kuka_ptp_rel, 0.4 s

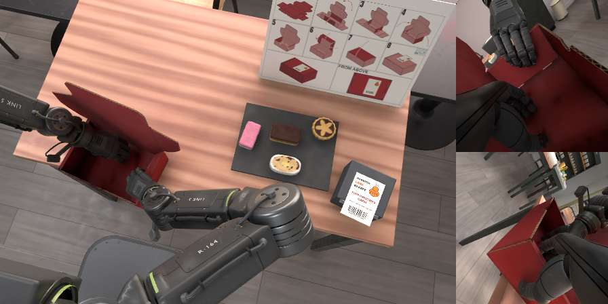R joints 83 47 -138 127 -10 -32 55, 348 -102 839, 35 -2 -94, 17 99 4, 30, tips 13 23 103, 17 65 106, 4 64 105, -11 61 102, -23 63 92. L joints 91 17 -143 96 -14 5 91, 408 18 814, 0 0 -100, 1 100 0, 33, tips 13 -17 103, 18 -63 104, 3 -63 104, -10 -66 102, -23 -68 92. Torso joints 781. Base. Camera 194 -362 1812, 29 8 -95, 23 -97 -1

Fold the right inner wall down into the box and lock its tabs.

R: PTP_REL {A1 -1.17, A2 1.00, A3 1.23, A4 -0.23, A5 1.16, A6 0.72, A7 -2.60}
R: GRIP(7.8)
R: SET_thumb({thumb_x 0.0, thumb_y 5.0, thumb_z -1.2})
R: SET_index({index_x -0.9, index_y -4.4, index_z -0.9})
R: SET_middle({middle_x 0.0, middle_y -3.4, middle_z 0.0})
R: SET_ring({ring_x 0.0, ring_y -1.4, ring_z 0.1})
R: SET_little({little_x 0.0, little_y -1.4, little_z 0.0})
L: PTP_REL {A1 -0.22, A2 -0.01, A3 0.06, A4 -0.20, A5 -0.05, A6 0.03, A7 -0.07}
L: GRIP(38.4)
SET_torso({t1 1.1})
